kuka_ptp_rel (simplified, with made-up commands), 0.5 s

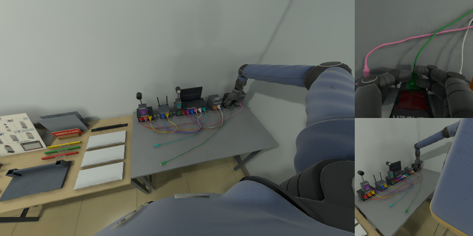R joints 84 55 -110 65 -66 6 11, 804 -674 828, -1 -1 -100, -2 100 -1, 7, tips 0 -16 158, 15 10 160, -15 16 160. Torso joints 809. Base. Head -12 50. Camera 130 -25 1620, 63 -13 -77, -21 -98 0

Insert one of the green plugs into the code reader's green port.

PTP_REL {A1 1.01, A2 0.77, A3 -1.53, A4 1.72, A5 0.62, A6 0.16, A7 0.94}
GRIP(0.0)
SET_thumb({thumb_x 0.0, thumb_y -9.3, thumb_z 6.3})
SET_index({index_x 0.0, index_y 9.5, index_z 4.8})
SET_middle({middle_x 0.0, middle_y 8.0, middle_z 4.4})
SET_torso({t1 -1.5})
